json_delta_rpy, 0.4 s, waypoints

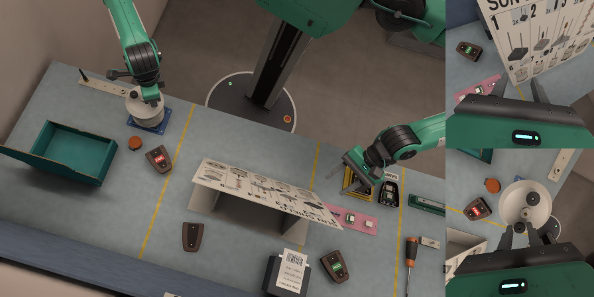R 542 -223 167, 0 1 -100, -66 -75 -1, 31. L 465 398 202, 54 -19 -82, -32 -95 1, 50. Base. Camera 849 134 1030, -32 -9 -94, -54 84 11

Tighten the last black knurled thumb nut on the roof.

{"right": {"position": {"x": -0.1, "y": -0.4, "z": 0.1}, "rotation": {"roll": -0.2, "pitch": -0.4, "yaw": 52.8}}, "left": {"position": {"x": 0.1, "y": -0.2, "z": 0.1}}, "base": {"forward": -0.1, "left": -0.1, "turn_left": 0.0}}
